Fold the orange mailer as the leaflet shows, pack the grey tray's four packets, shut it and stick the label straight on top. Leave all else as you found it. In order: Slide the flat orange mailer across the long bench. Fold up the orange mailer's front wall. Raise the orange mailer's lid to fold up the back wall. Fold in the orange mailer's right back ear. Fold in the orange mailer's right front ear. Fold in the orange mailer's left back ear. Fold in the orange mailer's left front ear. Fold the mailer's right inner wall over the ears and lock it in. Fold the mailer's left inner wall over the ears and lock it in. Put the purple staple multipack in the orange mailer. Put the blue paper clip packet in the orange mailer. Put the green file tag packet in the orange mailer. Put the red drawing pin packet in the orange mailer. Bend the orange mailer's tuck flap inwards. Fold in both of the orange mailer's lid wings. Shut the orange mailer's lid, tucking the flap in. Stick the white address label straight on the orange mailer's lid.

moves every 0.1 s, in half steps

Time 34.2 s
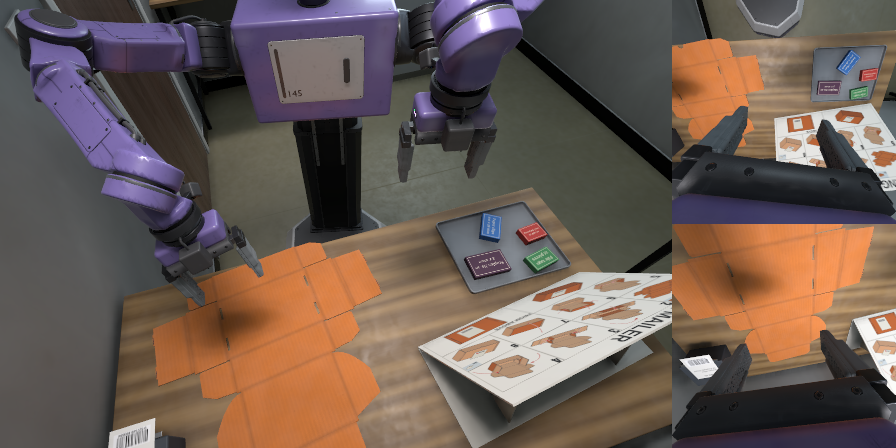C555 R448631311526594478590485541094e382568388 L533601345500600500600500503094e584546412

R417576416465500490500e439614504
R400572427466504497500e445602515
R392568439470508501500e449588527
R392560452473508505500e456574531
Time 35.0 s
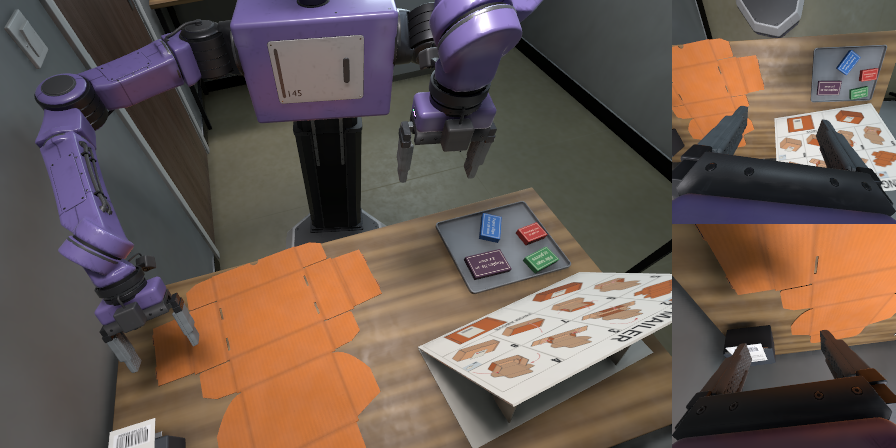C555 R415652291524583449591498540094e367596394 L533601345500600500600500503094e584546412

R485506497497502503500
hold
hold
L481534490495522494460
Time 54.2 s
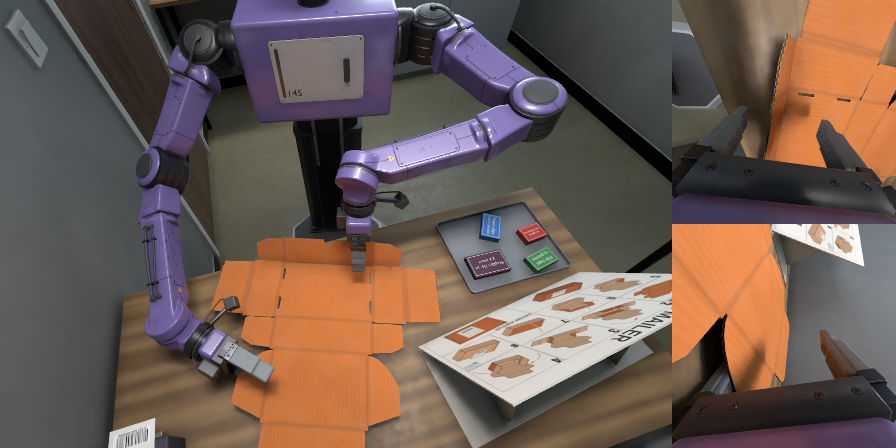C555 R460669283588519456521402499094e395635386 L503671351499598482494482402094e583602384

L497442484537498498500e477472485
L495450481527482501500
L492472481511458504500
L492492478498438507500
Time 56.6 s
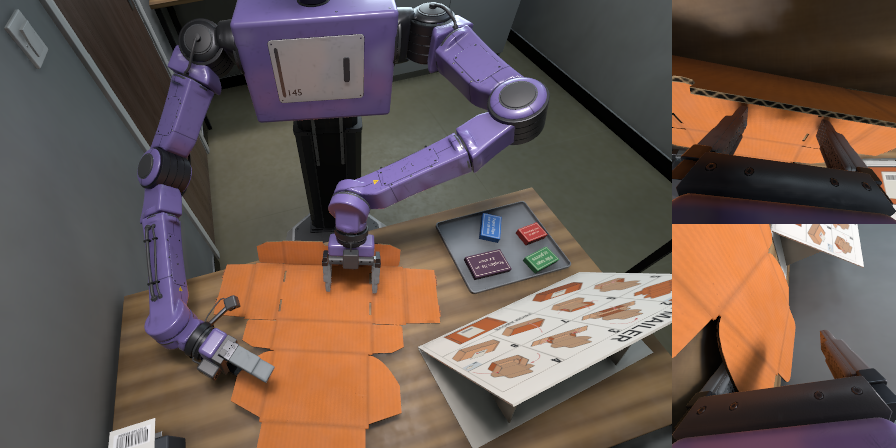C555 R460669283588519456521402499094e395636386 L498682334498590457600500494094e574600379

hold
hold
R507480499494496505500
R513454503485492513500
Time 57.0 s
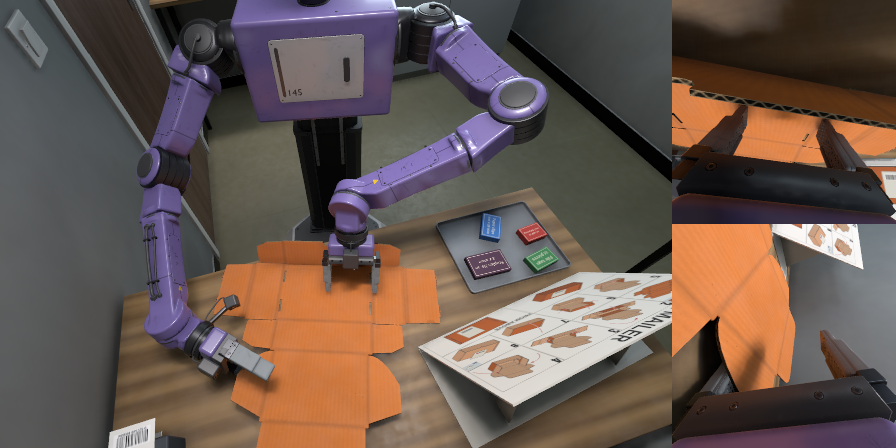C555 R460667284588520457523403502094e395636386 L498682334498590457600500494094e574600379

R517428517478484521500
R516420531477478522500
R513430541480474519500
R510448544485474513500 L500522503
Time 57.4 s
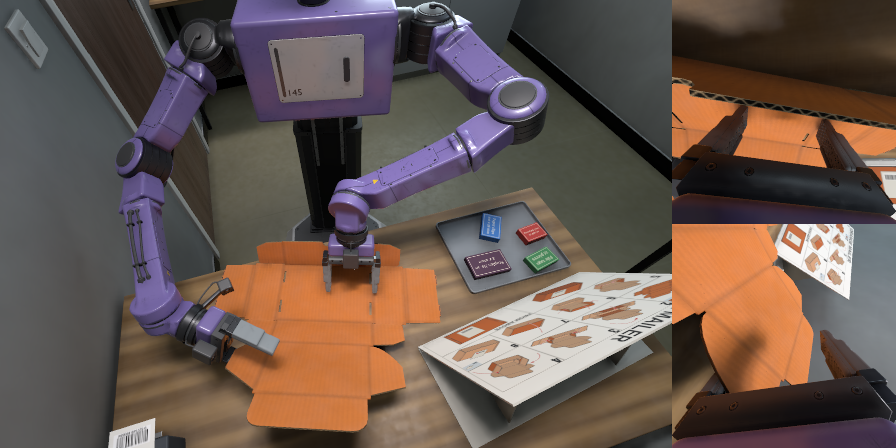C555 R463654290590525465533408519094e387629387 L498682334498590457600500494094e574600379

R509460542488476510500e477486506
R506466542489476509500
R507472543491476508500
R504478546492478506500
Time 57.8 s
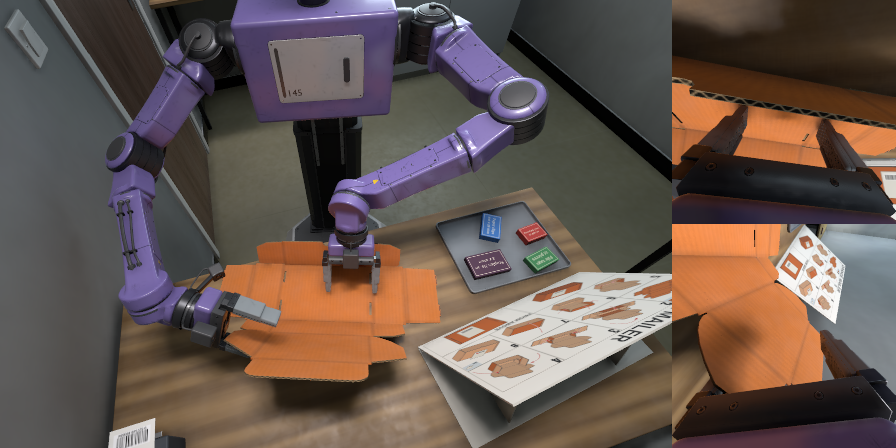C555 R464648298593528477534411531094e383627388 L498682334498590457600500494094e574600379

R506486547492478506500
R504490551491478508500
R505500566492474509500
R505514579490472510500e475502523
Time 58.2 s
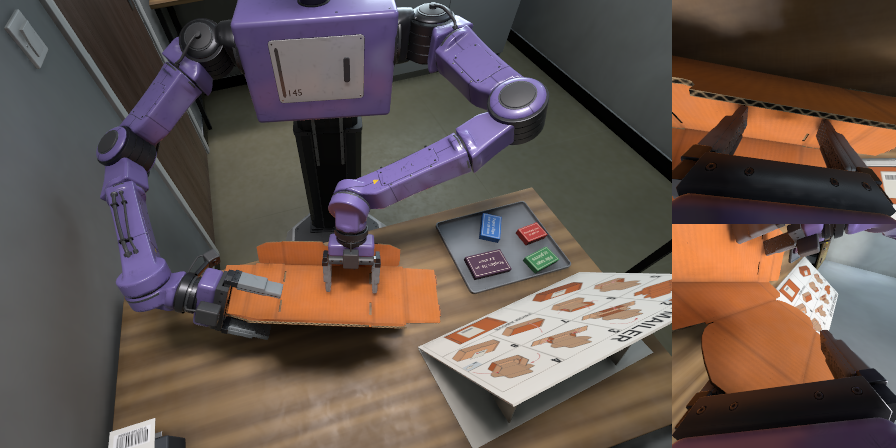C555 R465646307594531487534415540094e378625390 L498682334498590457600500494094e574600379

R505532581491476508500
R506550576494484505500
R509566560
R513574547507498499500
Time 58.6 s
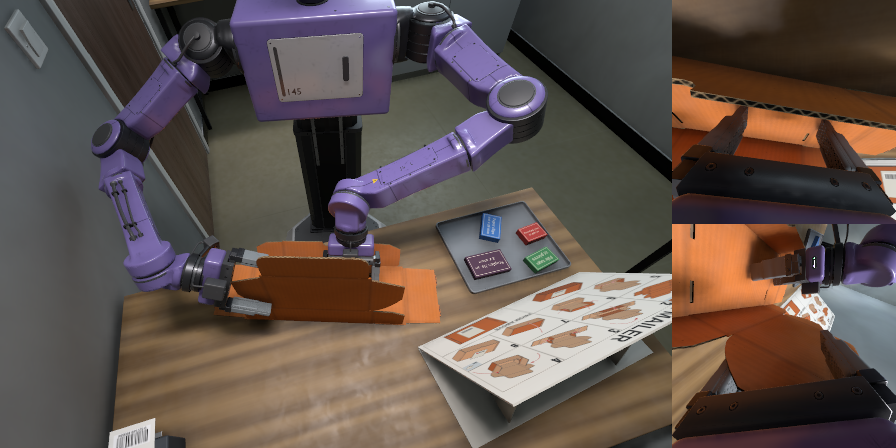C555 R463650321593535493533420550094e372625396 L498682334498590456600500494094e574600379

R519566539513500497500
R527556535516500497500 L501524502
R528548531514500499500
R528546524513500500500
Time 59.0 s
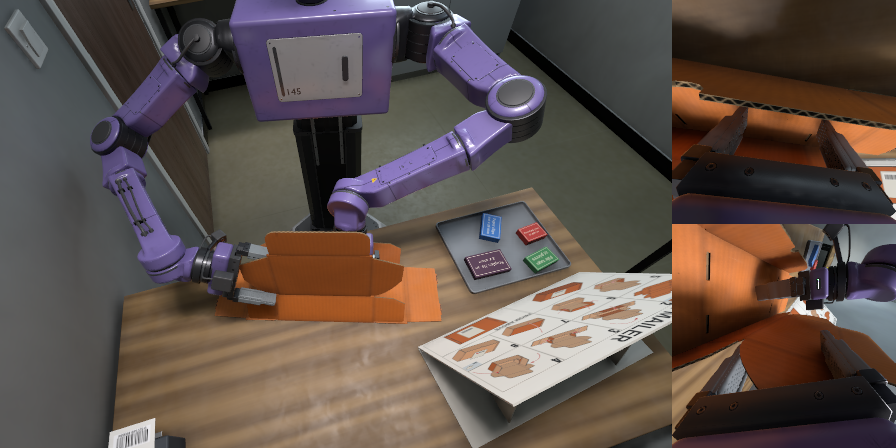C555 R463657328594534494533417545094e369627401 L498682334498590457600500494093e574600379

R524540514
R520526496e512518498
R512512467
R500504440
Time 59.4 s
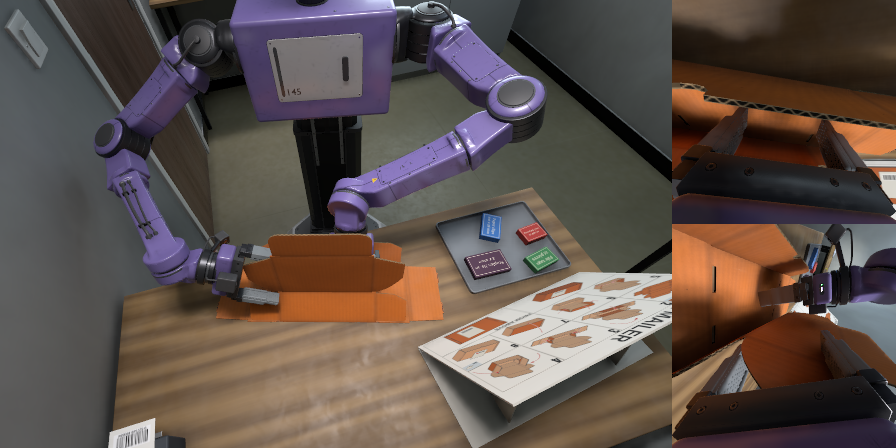C555 R464659329594534495532416543094e370628401 L498682334498590457600500495094e574600379

R490500420507502502500
R477500413510506500500
R449506420511520494500 L503522497
R420510431511532491500e490504513
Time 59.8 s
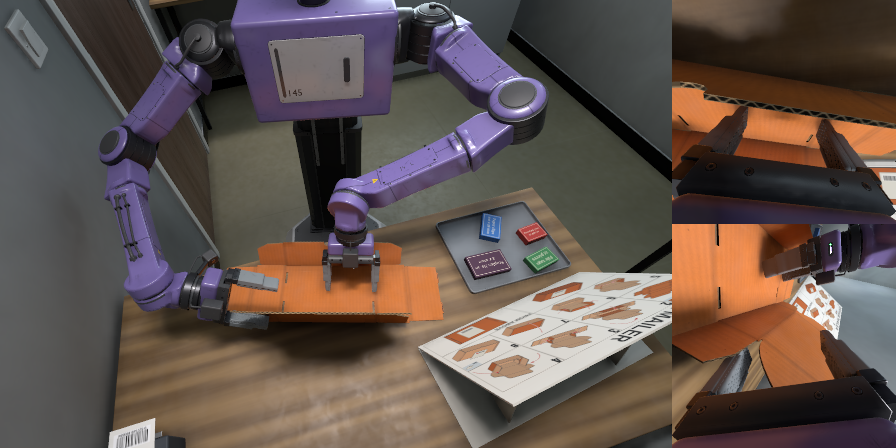C555 R460658315594533494533414538094e375628395 L498682334498590457600500495094e574600379

R394514450514536499500e469494531 L502522496
R388514465519530507500e466482525
R422510479515518508500
R463506487509508505500
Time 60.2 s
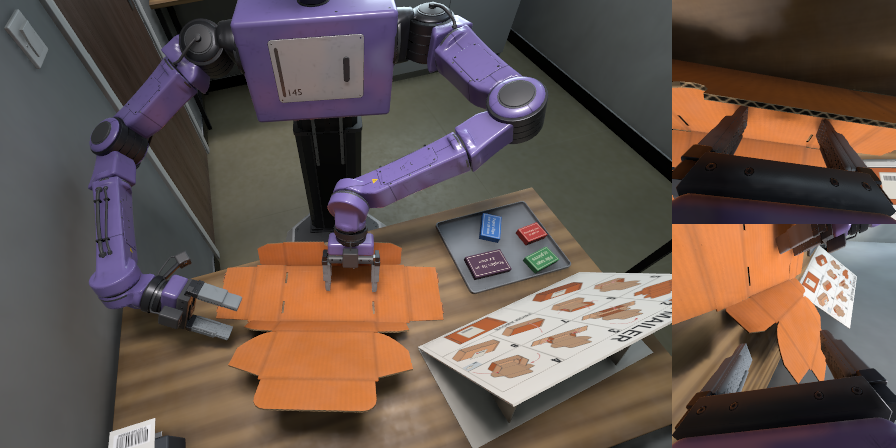C555 R441659309591536479540411523094e370626399 L498682334498590457600500495094e574600379

R494506492
L503522497
hold
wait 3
R502504493
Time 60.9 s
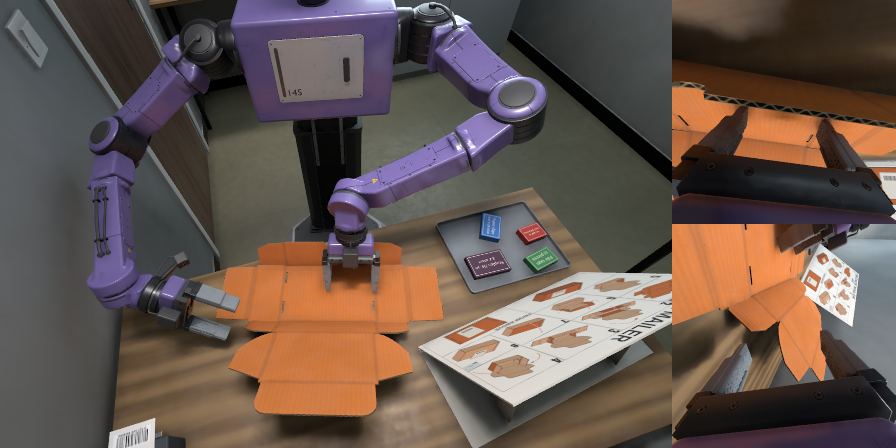C555 R441660308591537479541411522094e370625399 L498682334498590457600500495094e574600379

R502506490
hold
R502506493
hold
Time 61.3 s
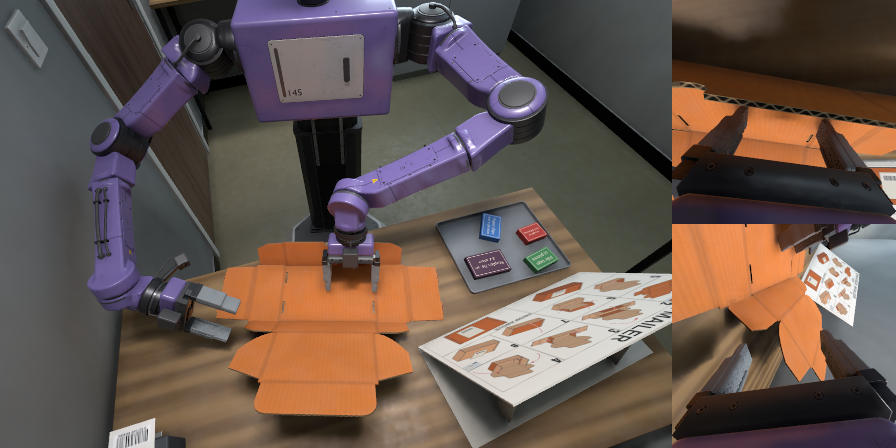C555 R441660308591537479541411522094e370626399 L498682334498590457600500495094e574600379

hold
R501514489504504515460 L500518497503504500466
R500526482507506528460 L500514497
R501532476508510538460
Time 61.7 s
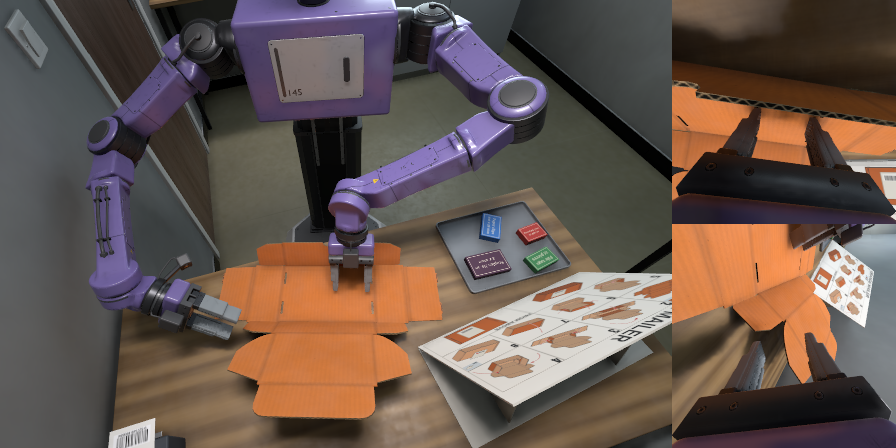C555 R441662306586546478550416519054e370624397 L498682334498591458600500494061e574600379

R500534474510510541460 L500514497
R501532476510510541460
R499532477510510541483 L500514497500500500500
R501534476509512542500e521478469
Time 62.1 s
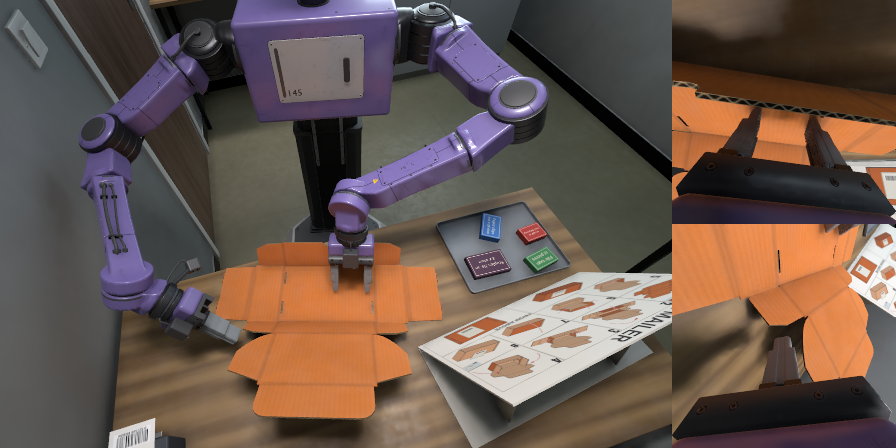C555 R441668302570568477571430510000e372618393 L498682334498591458600500494060e574599379

R504534476509512542500
R511532478510510541500
R519528482509510539500
R535528486508510535500
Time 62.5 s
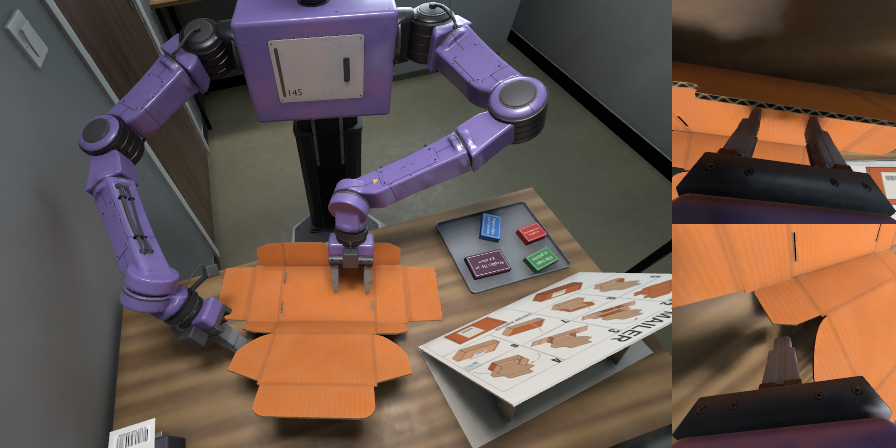C555 R443673299552582477585447503000e378614386 L498682334498591458600500494060e574599379

R546526496506508529500
R525516524
R494504552e462494526
R485488567
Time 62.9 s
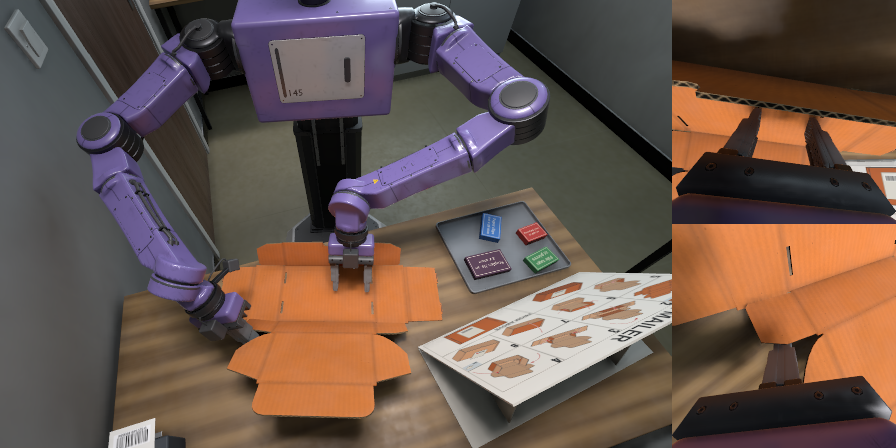C555 R447675304540589476591459498000e380611384 L498682334497591458600500494060e574599379

R504482567
R532484557
R553486545
R566494542e506500495
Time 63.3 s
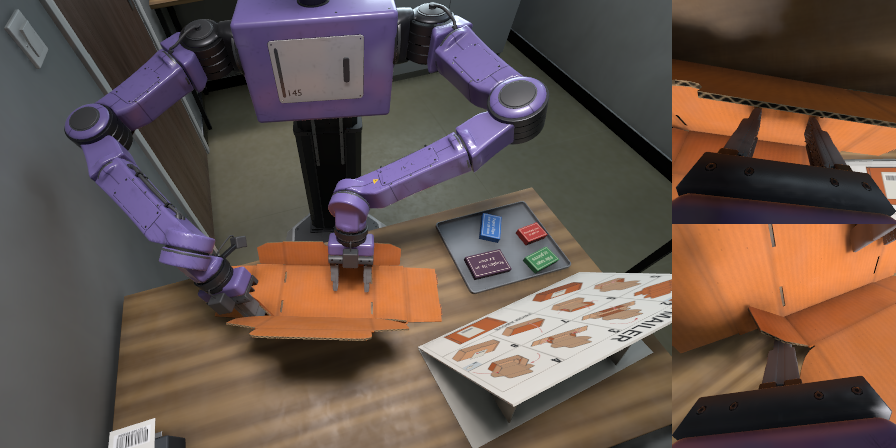C555 R452671315540589476591459498000e374609388 L498682334498591458600500494060e574599379

R571506545
R571516532
R574524514
R574528486 L502514499
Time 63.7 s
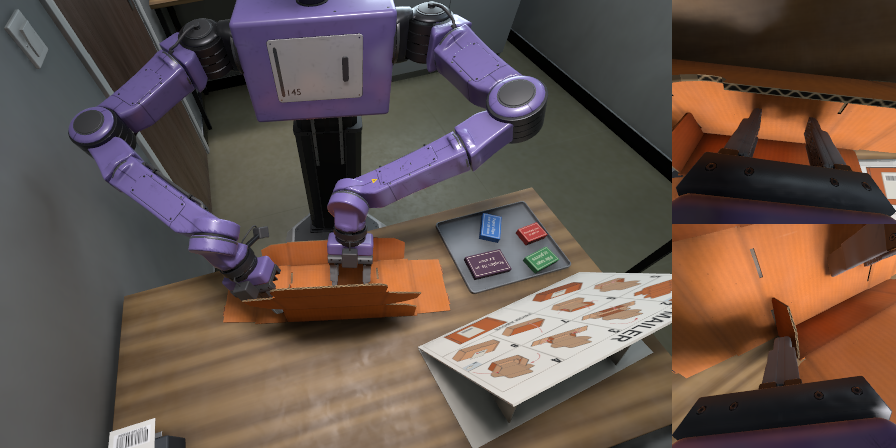C555 R463673319539589476591459498000e377609386 L498682335498591458600500494059e574599379

R573530468
R552524472503498500500e547518472 L505514496
R524514488 L502514496
R493500514
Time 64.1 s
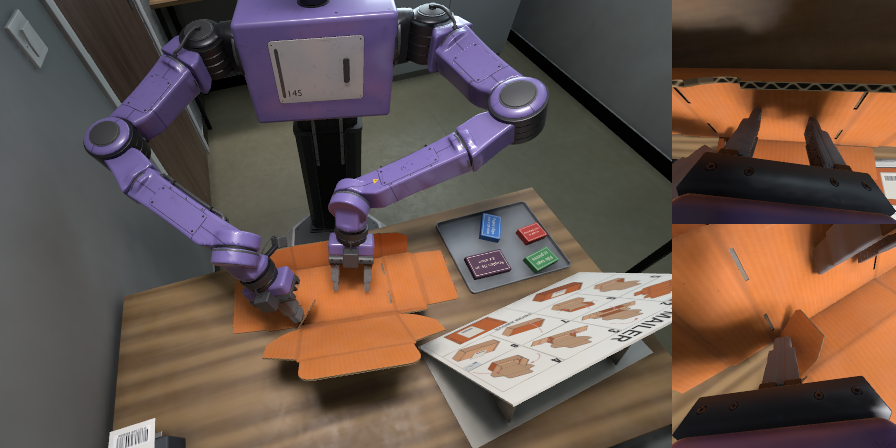C555 R470676316539589477591459498000e385611380 L498682334498591458600500494059e574599379

R462480526
R446462526
R443458516
R461468503
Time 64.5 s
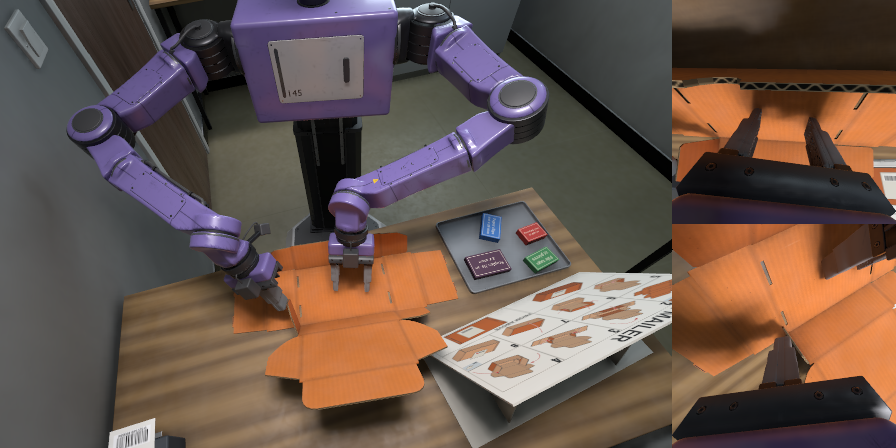C555 R462670320539589477591459498000e377608385 L498682334498591458600500494059e574600379

hold
hold
hold
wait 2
R499502498
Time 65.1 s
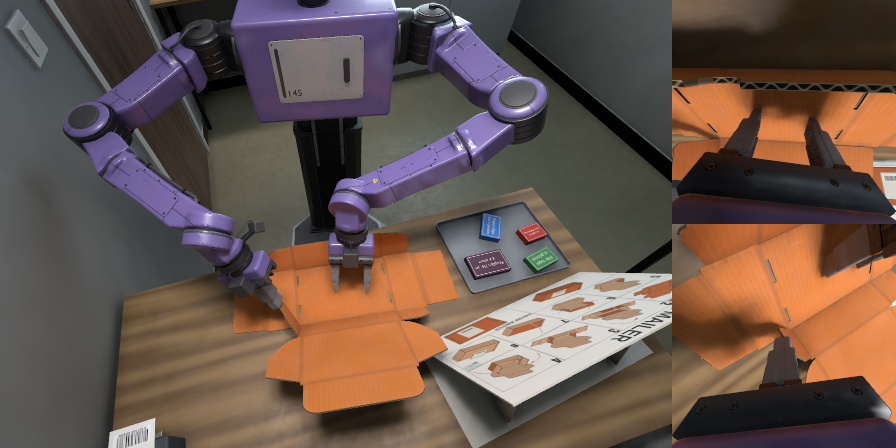C555 R460668320539589477591459498000e375607386 L498682334498591458600500494059e574599379

hold
hold
hold
R475486526513494500500e480498519
R455472558524490498500 Le501514502
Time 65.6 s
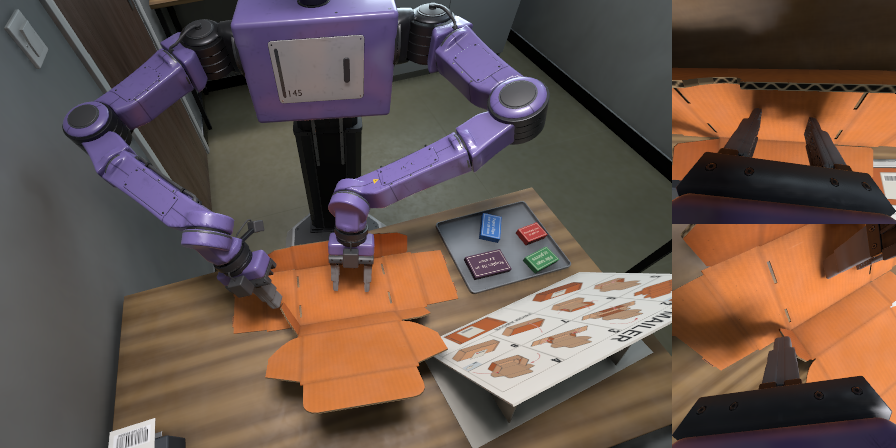C555 R460668321539589477591459498000e374607387 L498682334498591458600500494059e574599379

R452470589533486499500
R470484608534484498500
R488494617536484499500
R495498619536484499500e476496528
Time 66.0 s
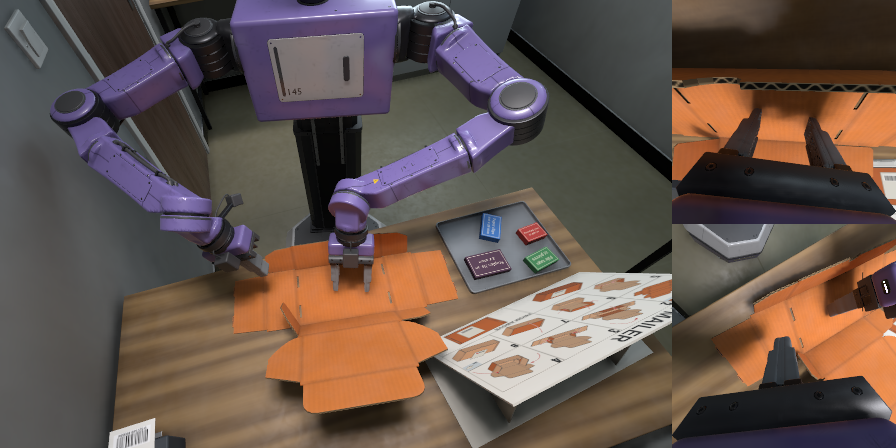C555 R452663340541591500591459498000e367604394 L498682334498591458600500494059e574600379

R495504619537484501500e481500524
R495512613534484500500e481504524
R497540591523490499500e487514521 Le496502498
R496566558513494500500
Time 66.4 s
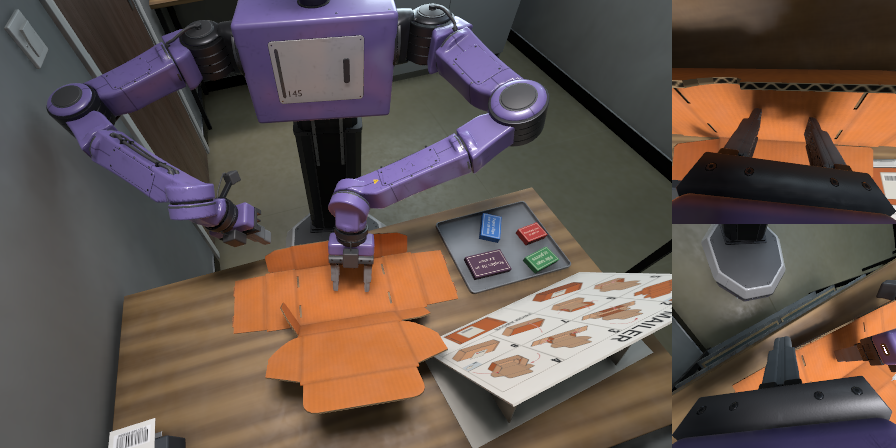C555 R451664358540589520591459498000e363604399 L498682334498591458600500494059e574601379

R484564503
R470540455
R478512427
R501496426
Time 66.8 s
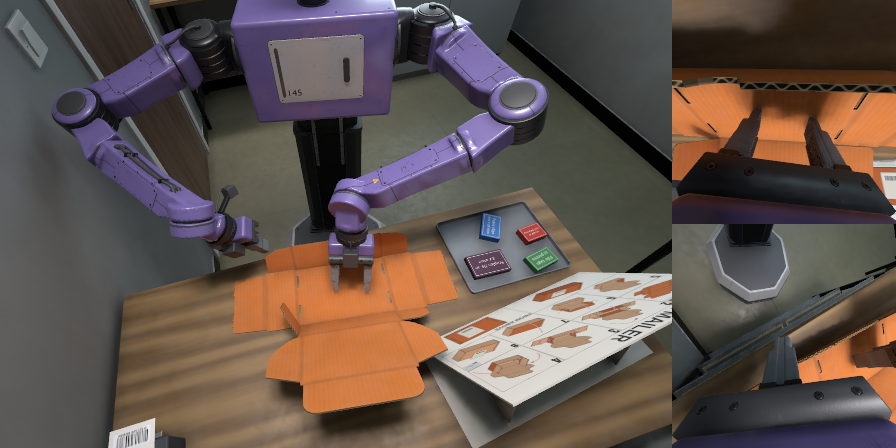C555 R447674356540588523591459498000e364607398 L498682334498591458600500494059e574600379

R529490435e538508455
R546494443
R561504445
R566510445
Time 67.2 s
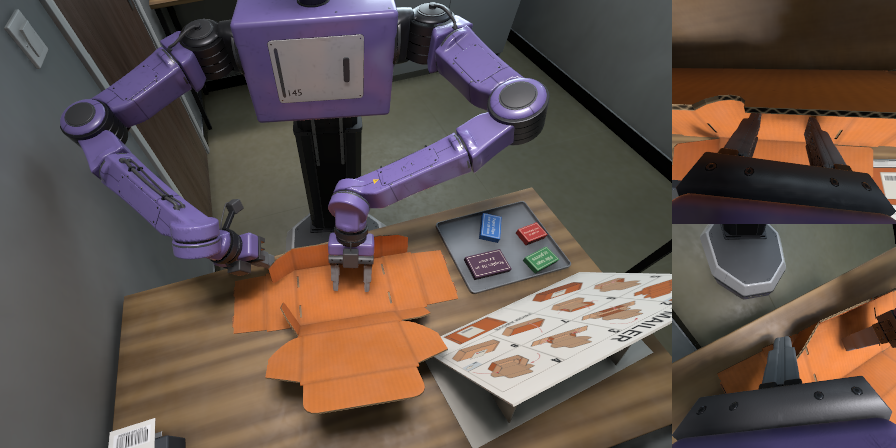C555 R454672346540588524591459499000e373608389 L498682334498591458600500494059e574600379

R567514462
R564516489
R559516518e524514485
R554516533
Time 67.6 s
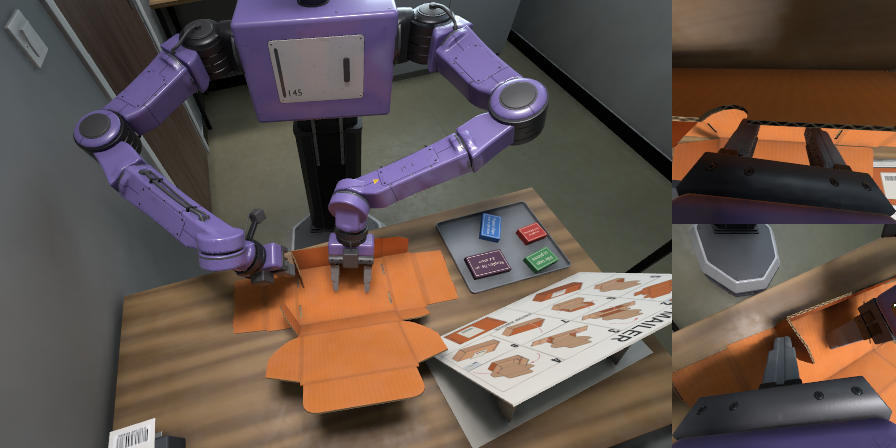C555 R466675343540589524591459499000e381609382 L498682334498591458600500494059e574600379

R537512529
R516506510
R484496484
R461484465
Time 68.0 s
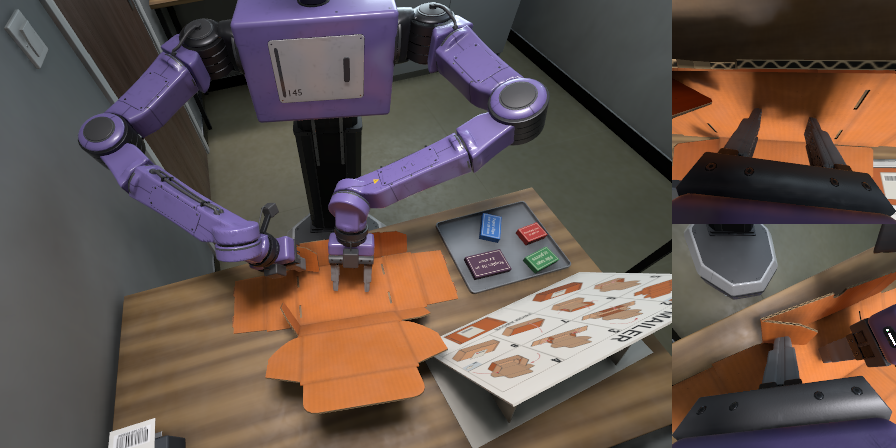C555 R470676346540589523591459499000e382610382 L498682334498591458600500494059e574600379

R447472464
R443460475
R439446489e462478526
R441438497e459478532
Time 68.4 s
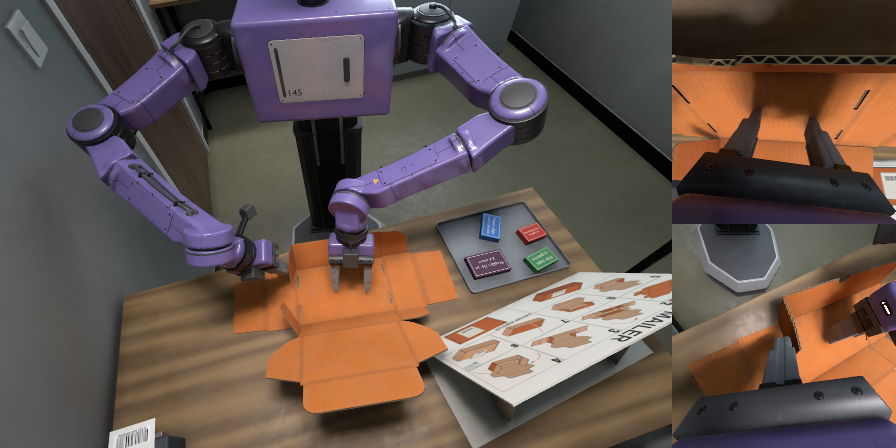C555 R459669341540589523591459499000e377606385 L498682334498591458600500494059e574600379

R457454499e473480520
R480478498e486492511
Re497498503
hold
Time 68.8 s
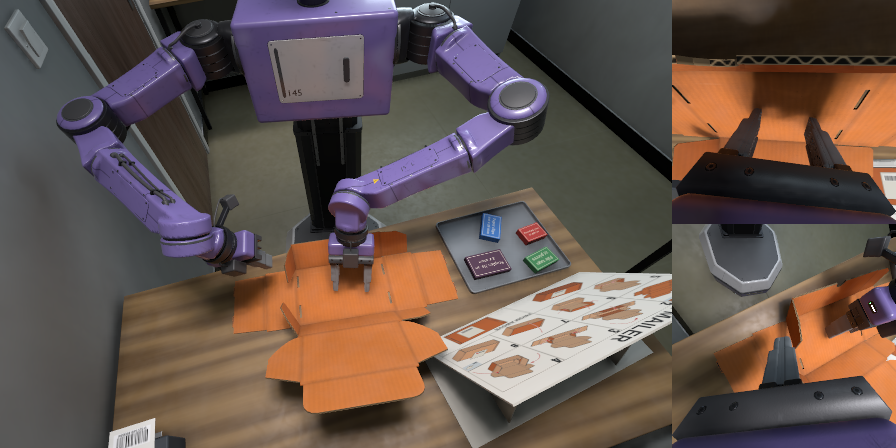C555 R454662341540589523591459499000e373604388 L498682334498591458600500494059e574600379

hold
R502510465486502499500 L500516497
R504520429472502497500 L500520497
R505526405462502498500
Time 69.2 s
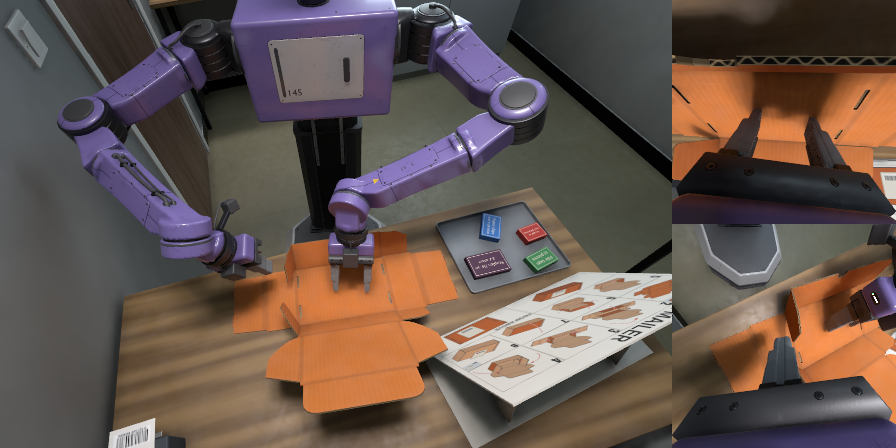C555 R454664336541590516591458501000e374605387 L498682334498590457600500494059e574600379

R505526400460502499500e515520490
R505526400459504498500
R506528401459504498500
R519530404467504498500
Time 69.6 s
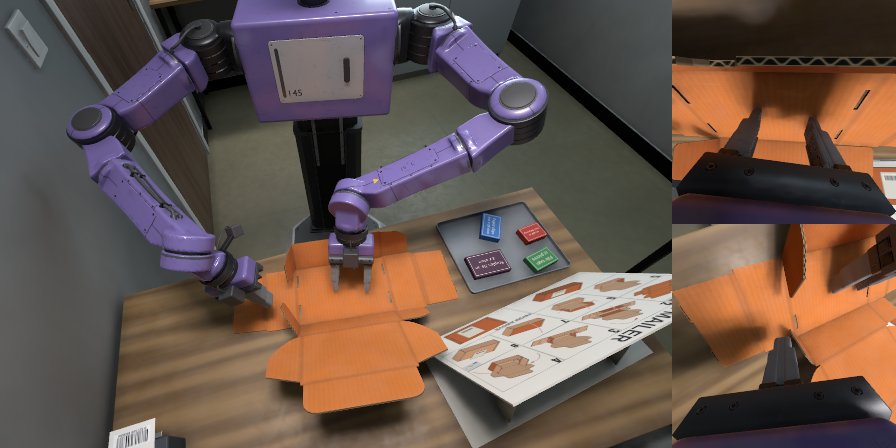C555 R456668319543590493590458510000e377608385 L498682334498590457600500494059e574600379

R532532414479502499500
R545520455e542514473
R552504501494500499500e519508489
R558500538e501504502
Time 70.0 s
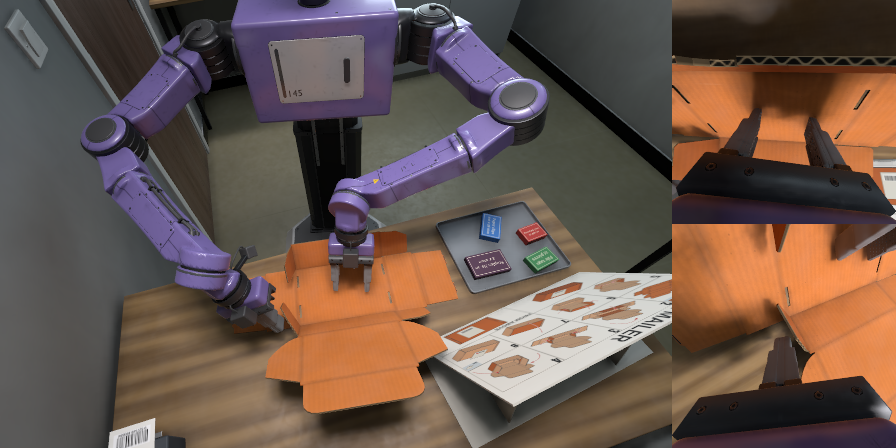C555 R463671310543589485590459513000e384610381 L498682334498591458600500494059e574600379

R558506551
R559518540
R561522517
R563526492
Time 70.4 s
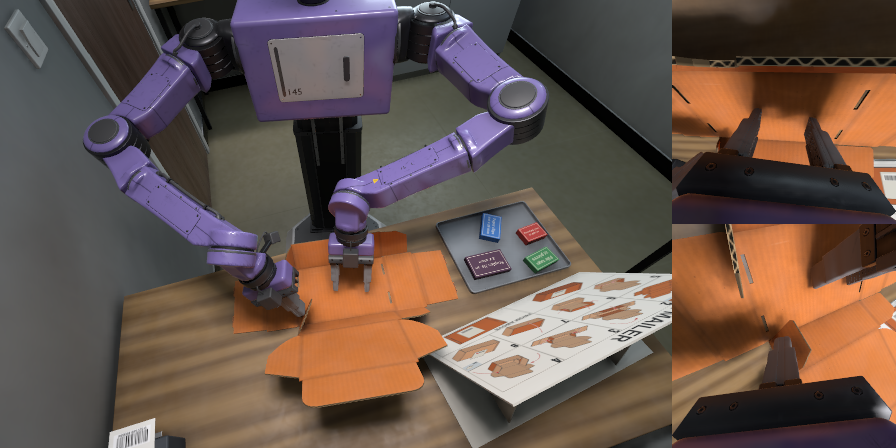C555 R472672318543589483590459513000e386611380 L498682334498590457600500494059e574600379

R563524476e558516473
R545516476
R518508487
R480492504
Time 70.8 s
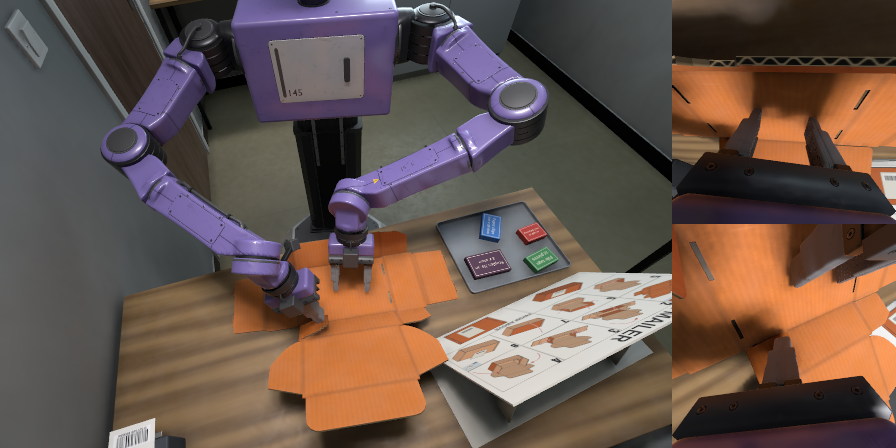C555 R482676315543589484590459513000e394613376 L498682334498590457600500494059e574600379

R453478518
R438464513
R437456505503500500500e451482525
R444458508513494503500
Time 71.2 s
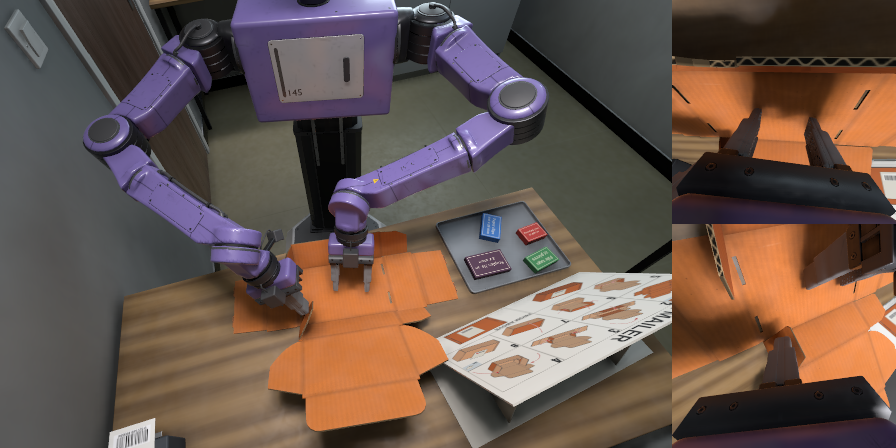C555 R474671318543589483590459513000e385609380 L498682334498590457600500494059e574600379

R450468521524490504500
R456476531532486504500
R462478539535484505500
R473482546535484505500
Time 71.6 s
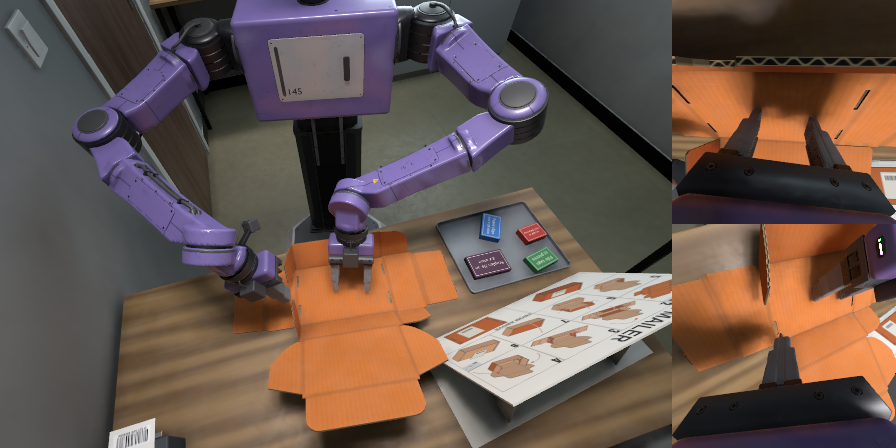C555 R464664324541591501590459513000e382606381 L498682334498590457600500494059e574600379

R482488554535484505500
R490494557535484505500e508496494
R495496556532486504500e511498491
R498500538524490504500e507504496
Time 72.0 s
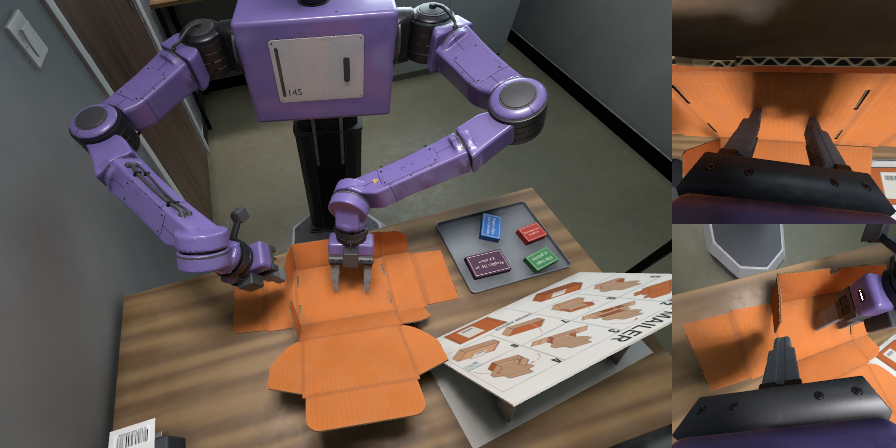C555 R462662334537590524590459513000e383604380 L498682334498590457600500494059e574600379

Re506498495
hold
hold
hold
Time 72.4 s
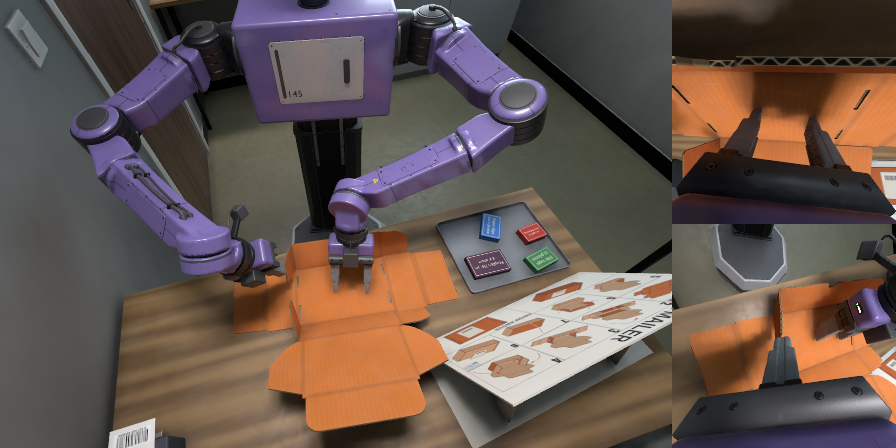C555 R462662337536589529590459513000e384604380 L498682334498590457600500494059e574601379

R505502506490480503540 L500510497
R513500515476458509540 L503494497
R516496523469444513540e512494493 L514462501503500503500
R518494524466442512531 L526428507504498507500
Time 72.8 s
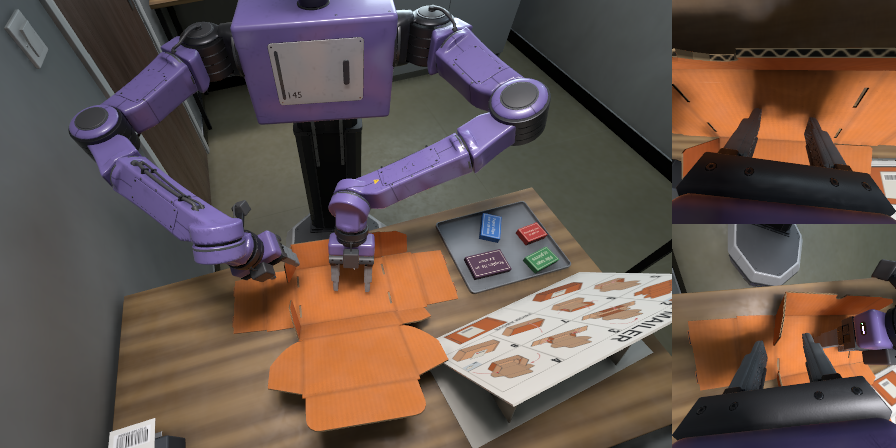C555 R463662339527593525587466536050e385603379 L499681334497591459600500494060e575599380

R519492529466442512500 L537406513507494518500e570458538
R519494529466442512500 L541406515510492525500e581466550
R517496527466442512500 L556418514514488530500e588480562
R518498524466444512500 L569434511516488531500e594492576
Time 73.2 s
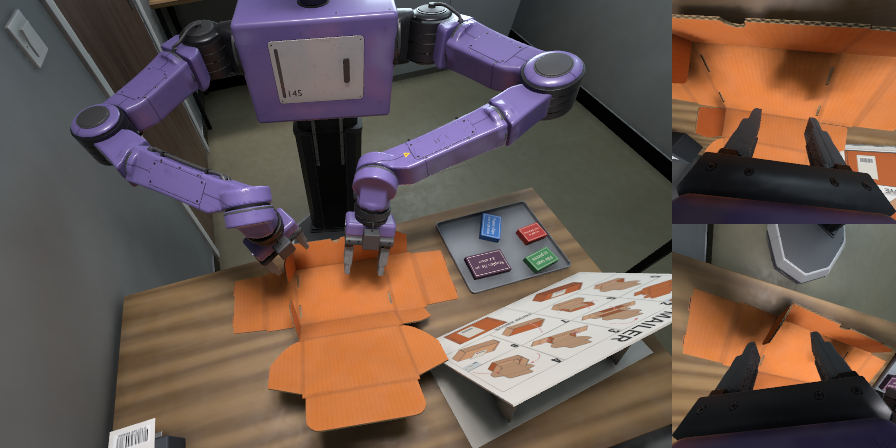C555 R466660344513599511569483570070e386602378 L507664337487592463599514499060e589592388

R516500526466444512500 L583456509516488531500e596508587
R516502528466442512500 L594474510516488531500
R514504530466442512500 L600484511516488531500
R514508530466442512500e500506500 L593488509514490530500
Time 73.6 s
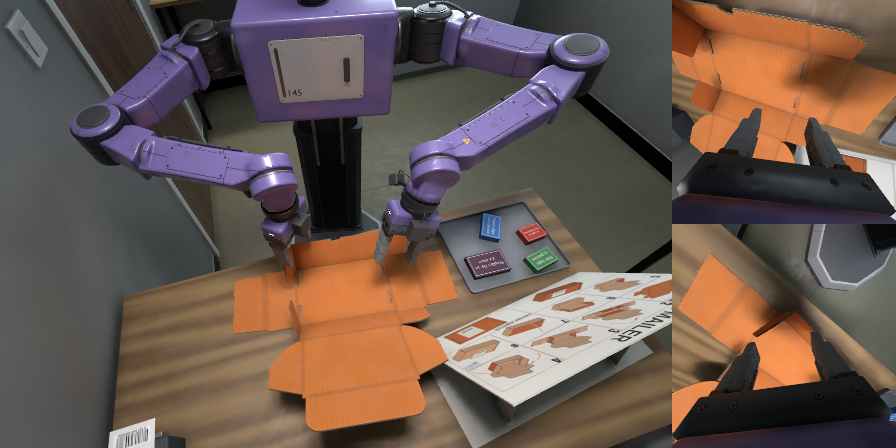C555 R469661349504600492539505592070e387601378 L523657339471591470594533509060e605594405

R513510528466444512500e498514501 L563494505509492521500
R512514527466442512500e495522504 L530498501
R509514526466442512500
R506518523468446511500
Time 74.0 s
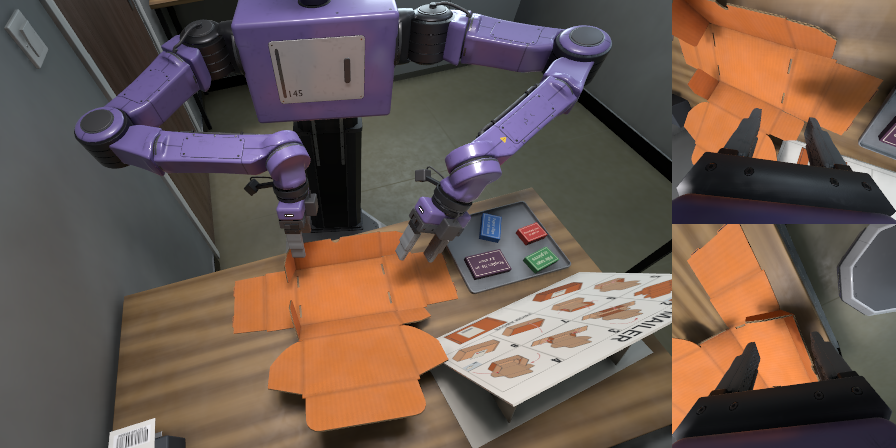C555 R472663354503596472503528596070e386604378 L531656339463589472590541514060e610595413

R506534508478464508500
R507552489e503534503
R506554482e507536502
R502542483
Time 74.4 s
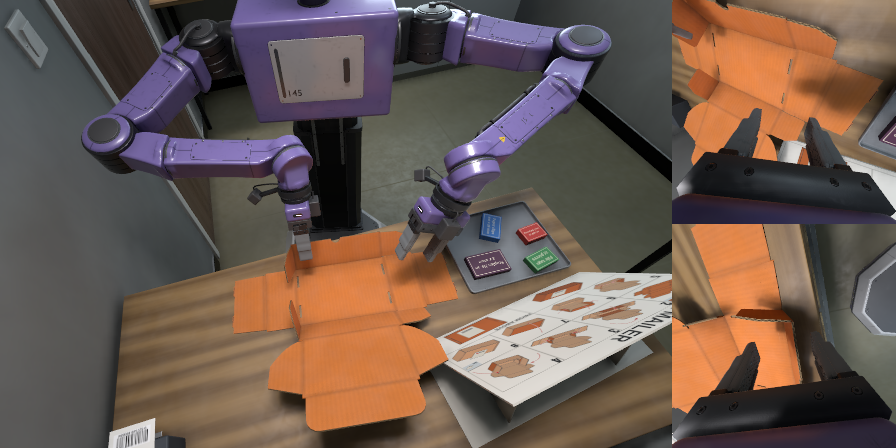C555 R473670353505593463486537592070e387609379 L531657339464589472590541514060e610595413

R500522490
hold
hold
R501500502
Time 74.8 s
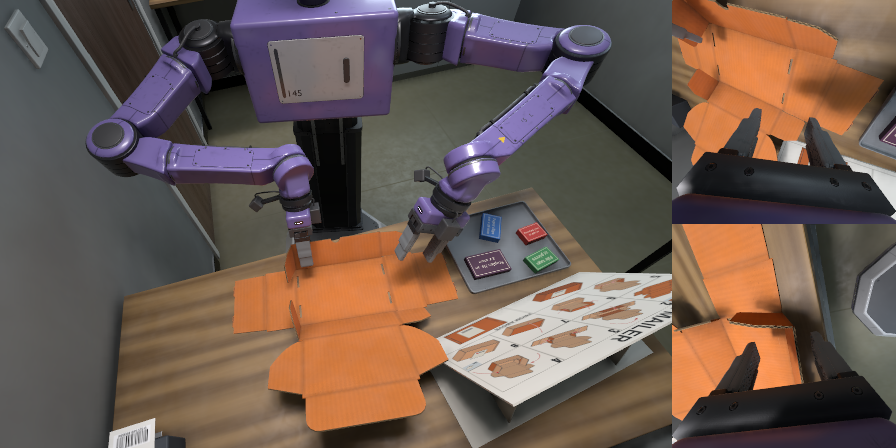C555 R473673352505593463487537592070e387611379 L531657339464589472590541514060e610595413

hold
hold
hold
R500498503
hold
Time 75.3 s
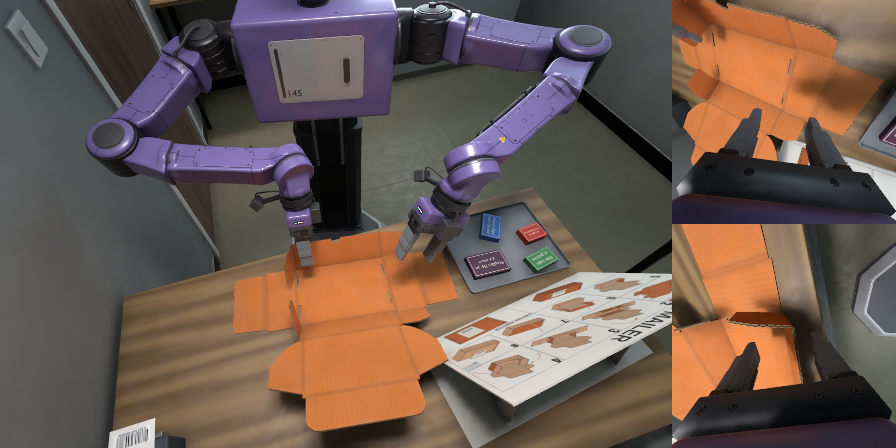C555 R473673352505593463487537592070e387611379 L531657339464589472590541514060e610595413

R500498503
hold
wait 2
R500500500500500500460
R500500500500500500460
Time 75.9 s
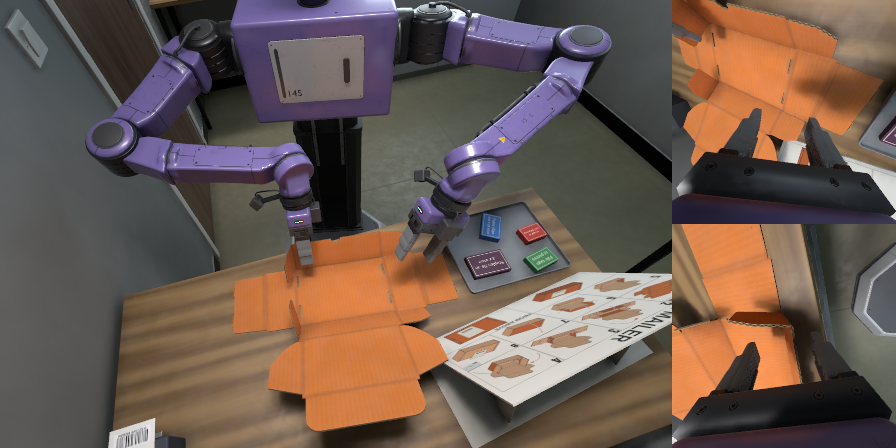C555 R473673353505593463487537592055e387611379 L531657339464589472590541514060e610595413

R500500500500500500460
R500500500500500500460
hold
hold
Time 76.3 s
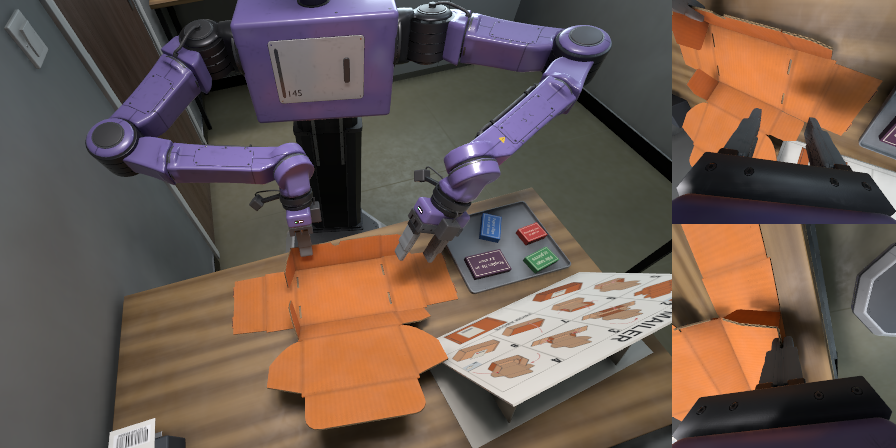C555 R473673353505593463487537592002e387611379 L531657339464589472590541514060e610595413

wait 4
R500498500
R500496500
R489494499500494500500 L491500508500496500500
R467496498500486500500 L474500522500488500500
R446498495500480500500 L454500535500482500500
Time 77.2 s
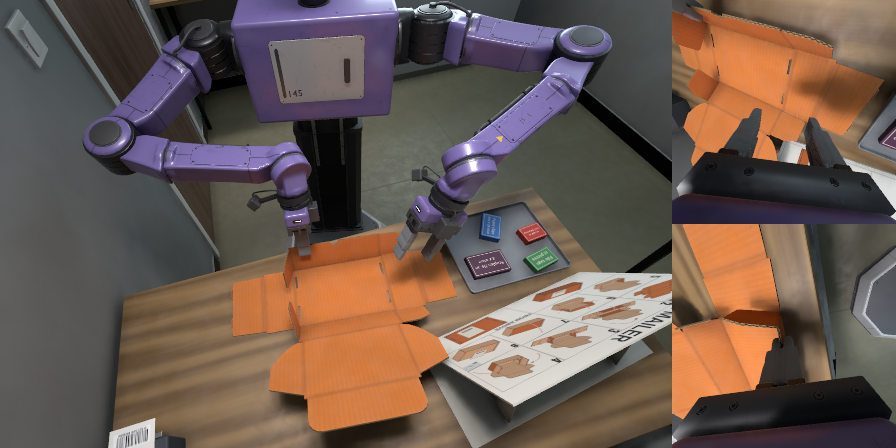C555 R472672352506593464485537592002e384610381 L530657340464589472590541515060e610595413

R437500495500478500500e430498550 L442498543500478500500
R444500495500482500500e442500546 L448498538500480500500
R466502497500490500500 L469500523
hold
